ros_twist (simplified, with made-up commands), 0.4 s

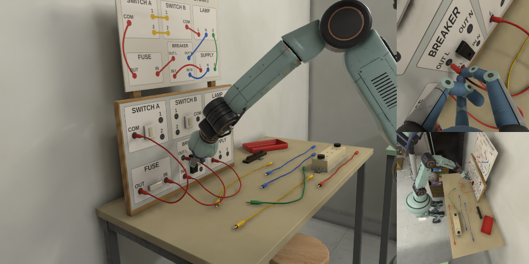R 580 94 122, 69 -28 -67, -71 -8 -70, 11, tips 0 26 100, 8 0 142, -7 0 142. Base. Camera -84 804 425, 65 -73 -21, -75 -66 -6

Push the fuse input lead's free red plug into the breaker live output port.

twist: {linear: {x: 0.007, y: 0.001, z: 0.000}, angular: {x: 0.00, y: 0.00, z: 0.00}}
gripper: {position: 0.009}
thumb: {thumb_x: 0.000, thumb_y: 0.000, thumb_z: 0.000}
index: {index_x: 0.000, index_y: 0.000, index_z: 0.000}
middle: {middle_x: 0.000, middle_y: 0.000, middle_z: 0.000}
cmd_vel: {linear: {x: 0.000, y: 0.000}, angular: {z: 0.000}}
